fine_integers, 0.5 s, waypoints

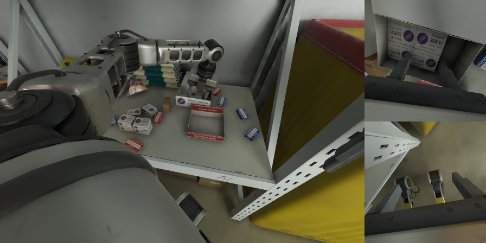R 330 -87 728, 0 0 -100, 0 -100 0, 110. L 491 386 549, -11 17 -98, 53 -82 -20, 60. Base. Head 47 46. Camera 95 59 921, 48 51 -72, 73 -69 0
33020,-8706,72809,-31416,2,-2,11000,49065,38570,54858,-28286,-8306,804,5957,0,0,0,8140,7987

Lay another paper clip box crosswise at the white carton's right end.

33018,-8708,72804,-31416,2,-2,11000,46197,39902,60858,-28324,-8341,773,5958,-33,0,0,8133,7987
